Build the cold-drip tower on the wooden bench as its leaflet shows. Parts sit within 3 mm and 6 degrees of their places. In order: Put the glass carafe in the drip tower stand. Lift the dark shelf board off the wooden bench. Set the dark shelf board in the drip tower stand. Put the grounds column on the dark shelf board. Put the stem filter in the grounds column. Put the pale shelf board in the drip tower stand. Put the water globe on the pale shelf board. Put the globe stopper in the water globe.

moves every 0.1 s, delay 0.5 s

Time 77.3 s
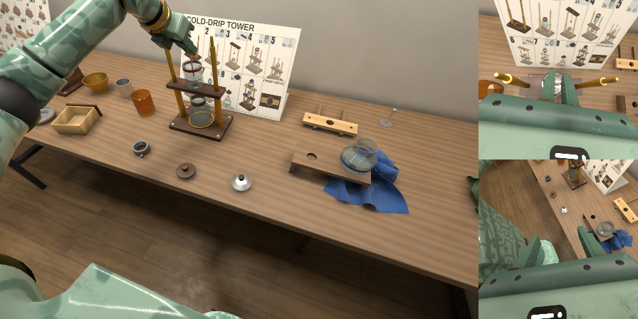C551 R565530280440567543558501581069e634541216 L468572401532575557587501450012e407555317

hold
hold
L500499500500500500520
hold
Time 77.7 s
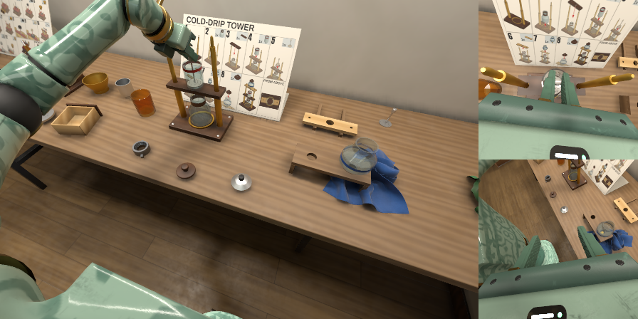C551 R565530280440567543558501581069e634541216 L468576401532575557587501450012e406557316

hold
hold
L498496496
L494488490
L491479484499501500500
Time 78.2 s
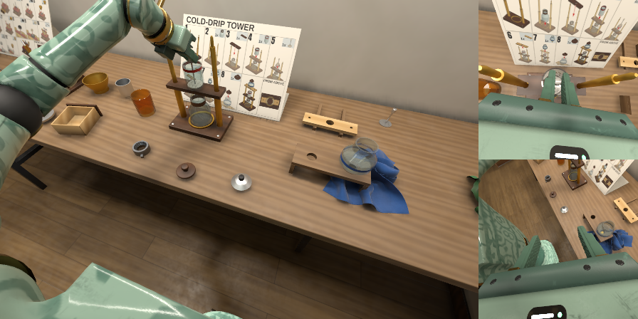C551 R565530280440567543558501581069e634541216 L468577401532575557587501450021e406558316

L490473480499504501500
L488468477498508503500
L487462474496512506500
L486459473495515507537
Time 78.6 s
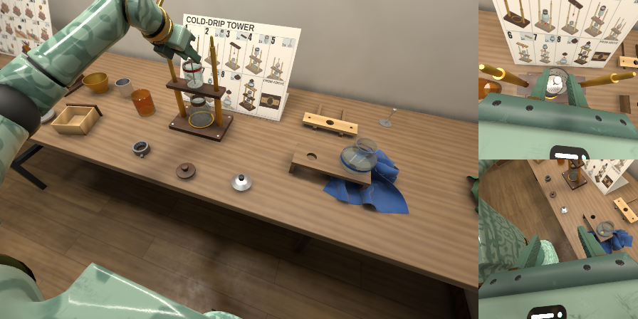C551 R565530280440567542558501581069e634541216 L467576400532575557587501450032e405558316

L487460473494516507500
L488466476495514506500
L491474482496511504500
L495484489498506502500
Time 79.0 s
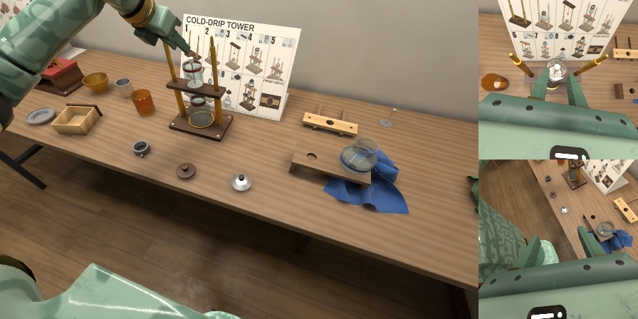C551 R565530280440567542558501581069e634541216 L462564392534577553583502444032e400552313

L498493495499503501500
hold
hold
L500499500
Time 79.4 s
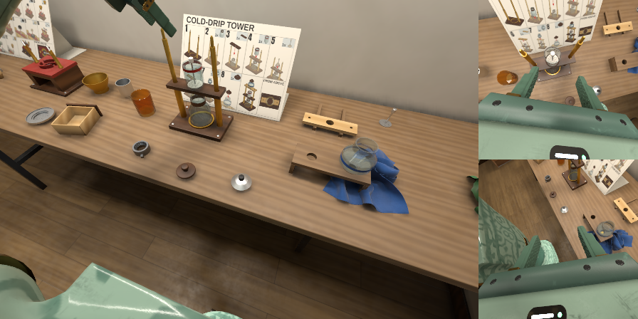C551 R565530280440567543558501581069e634541216 L457548381536584541569506428069e397541312

B501500498
B504499492
B507498484
B511497476
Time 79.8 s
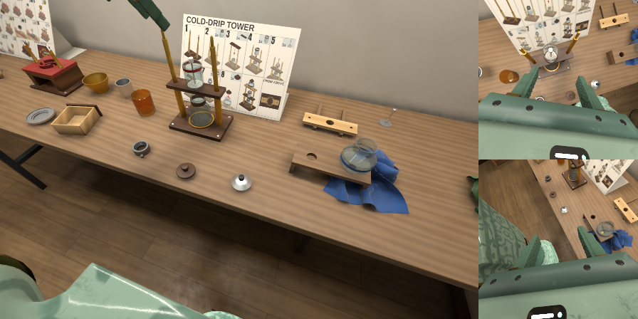C551 R565530280440567543558501581069e634541216 L456546379537585538566505425069e396539312

B516496468
B519495461
B521495456
B524494452
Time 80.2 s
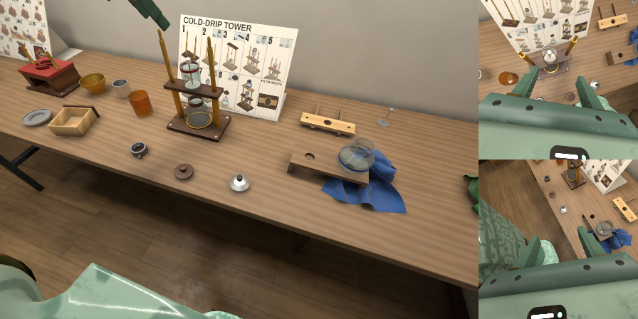C551 R565530280440567543558500581069e634541216 L456546380537585538566505425069e396538311

B526493448
B526493446
B526493445
B526493446
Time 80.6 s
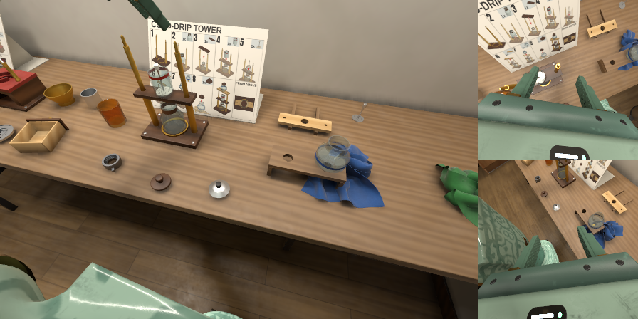C552 R565530280440567543558501581069e633541217 L456546380537585538566505425069e394538309

B525493449
B523494453
B521495458
B518496463
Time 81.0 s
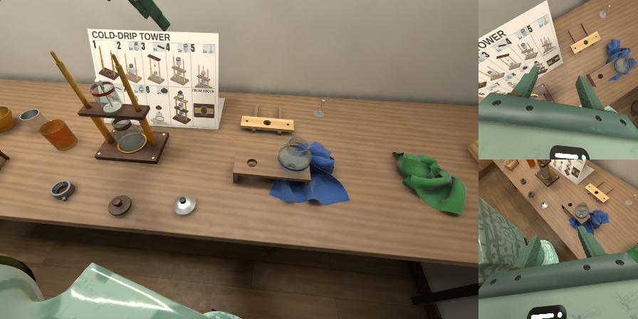C552 R565530280440567543558501581069e633541217 L456546380537585538566505425069e394538309

B514496471
B511497479
B506499487
hold
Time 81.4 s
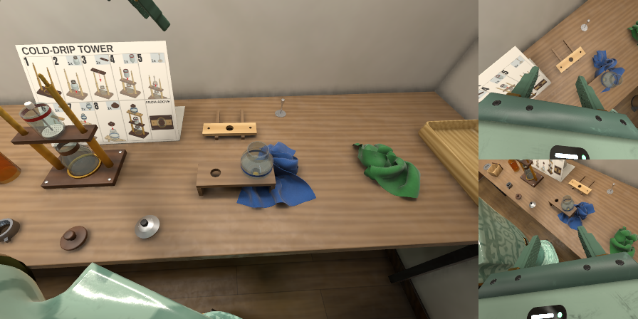C552 R565530280440567543558501581069e633541217 L456546380536585538566505425069e394538309

hold
hold
hold
L500511500499503501500
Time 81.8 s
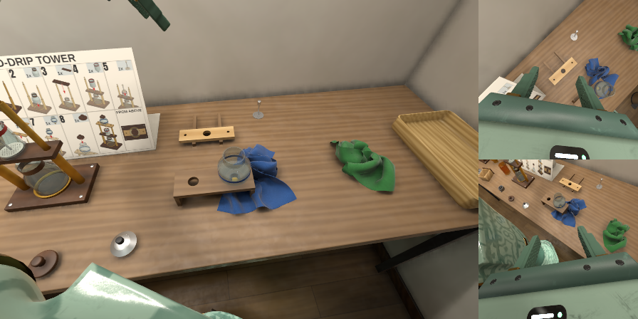C551 R565530280440567543558501581069e633541216 L456546380536585538566506425069e395538311

L498524498498506503500
L496538498497509504500
L496547498497511505500
L495552498496513506500
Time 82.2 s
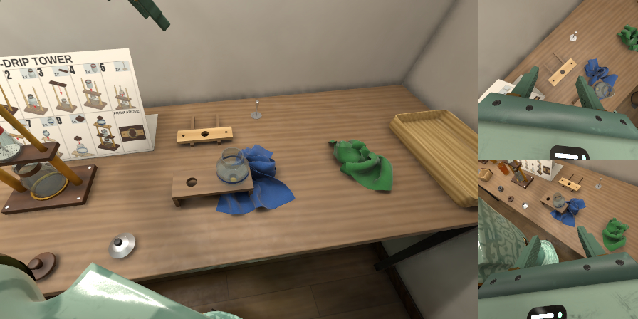C551 R565530280440567543558500581069e634541216 L456546380537585538566505425069e397538312

L495553497496513506500
L495554497496513505500
L495554498496513505500
L495554498496513506500
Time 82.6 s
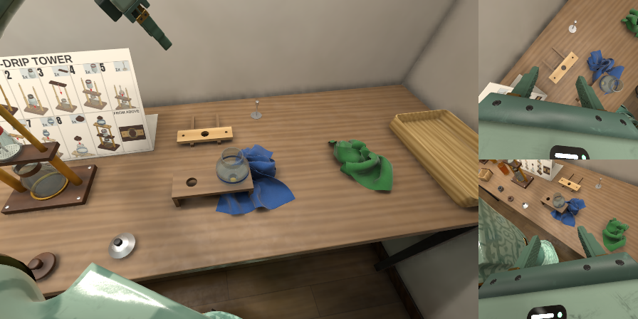C551 R565530280440567543558500581069e634541216 L455558379536588532558506419069e395542311

L495554498496513506500
L495553497496513506500
L495552498496513506500
L497547499497510505500
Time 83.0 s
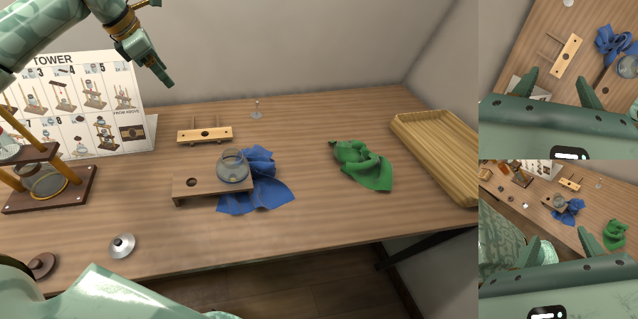C551 R565530280440567543558500581069e634541216 L453581378534592520541505409069e394548310

L500541499498507503500
L502533499499504502500
L503524500500502501500
L503513500
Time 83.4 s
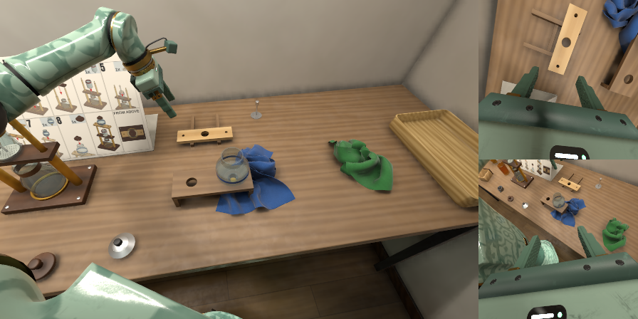C551 R565530280440567543558500581069e634541216 L451604377528596508522502402069e397554311

hold
hold
hold
L501507500
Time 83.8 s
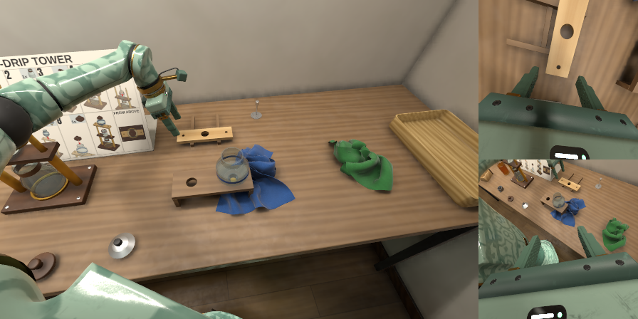C551 R565530280440567543558500581069e634541216 L451621377524597502512499401069e402560313

L503515499
L504519499
L504517500
L503514500
L503512500
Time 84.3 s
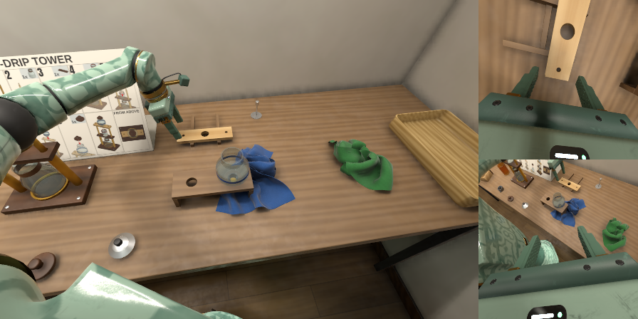C551 R565530280440567543558500581069e634541216 L452623377524597503512500401069e403562313

L502507500
hold
L500500499
L500500499500500500460
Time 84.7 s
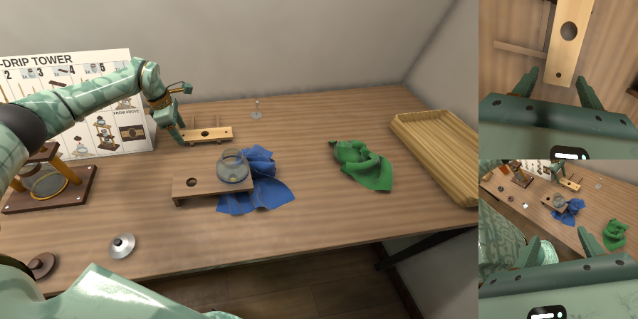C551 R565530280440567543558501581069e634541216 L453630377524597503512500401069e405565313

L499500500500500500460
L500499500500500500460
L500499500500500500490
L500499499500500500490
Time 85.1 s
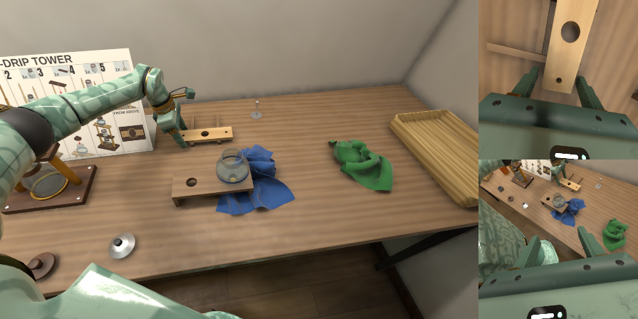C551 R565530280440567543558501581069e634541216 L454633377524597503512500401069e406567313

L500499499500500500490
hold
L500499500
hold
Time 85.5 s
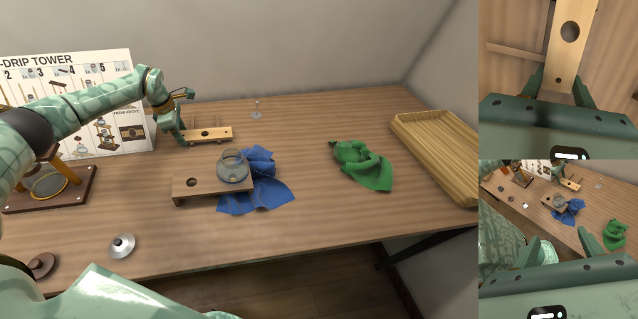C551 R565530280440567543558501581069e634541216 L454634377524597503512500401052e406567313

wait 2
L500490500
L499479501
L498471506
L498468511
L498462520
L497455526
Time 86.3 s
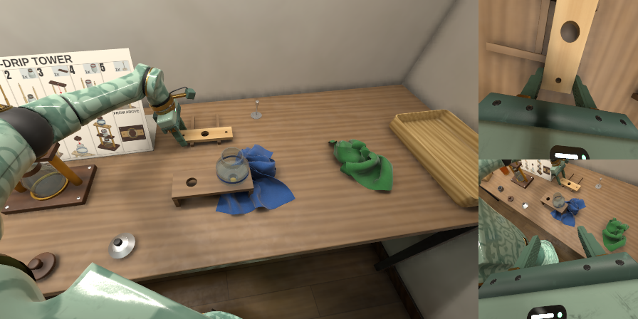C551 R565530280440567543558501581069e634541216 L454633377524597502512500401052e406567313

L497450522
L498446512
L500446498
L501446487
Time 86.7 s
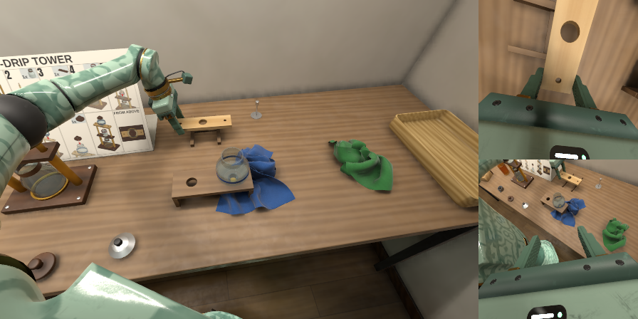C551 R565530280440567543558500581069e634541216 L454621381524597502512500401052e406562315

L502451479
L503457475
L503468478
L502478484e493496496
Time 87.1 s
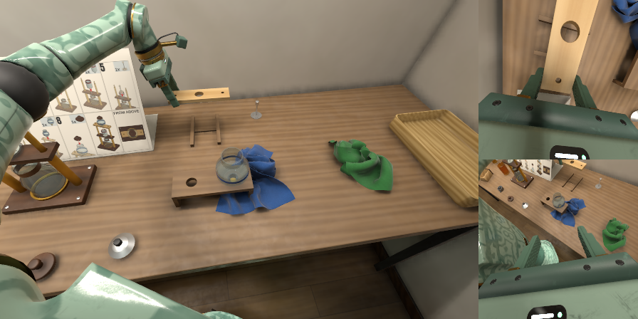C551 R565530280440567543558501581069e634541216 L452599388524597503512500401052e411551320

L502489491
L501497496500500500500
L500500499
hold
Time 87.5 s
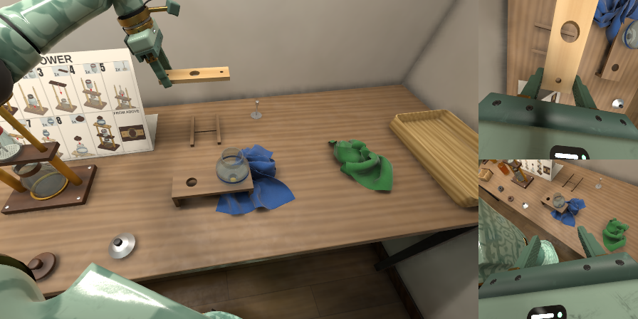C551 R565530280440567542558501582069e634541216 L454580380524597503512501401052e405542318

hold
hold
hold
hold
